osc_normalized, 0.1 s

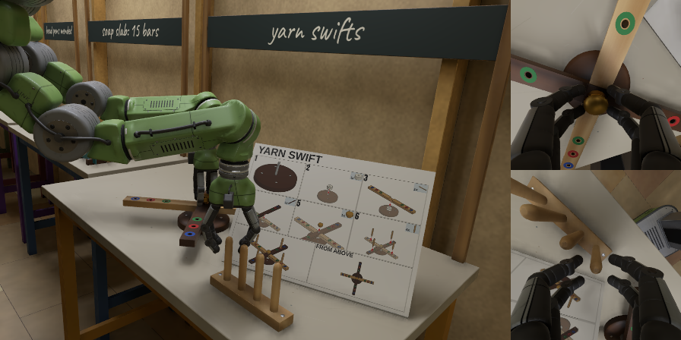R 418 -360 94, 0 0 -100, -84 55 0, 37, tips 18 -26 146, 18 27 147, -18 26 147, -18 -26 147. L 504 -55 78, 0 0 -100, -29 -96 0, 30, tips 19 23 147, 18 -23 146, -18 -24 147, -18 26 147. Base. Camera 43 -1011 470, 53 81 -27, 85 -53 7

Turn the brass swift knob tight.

[0.000, 0.000, 0.000, 0.000, 0.000, 0.000, 0.42, 0.000, 0.000, 0.000, 0.000, 0.000, 0.000, 0.000, 0.000, 0.000, 0.000, 0.000, 0.000, 0.000, 0.000, 0.000, 0.001, 0.002, 0.311, 0.52, 0.000, 0.000, 0.000, 0.000, 0.000, 0.000, 0.000, 0.000, 0.000, 0.000, 0.000, 0.000, 0.000, 0.000, 0.000]
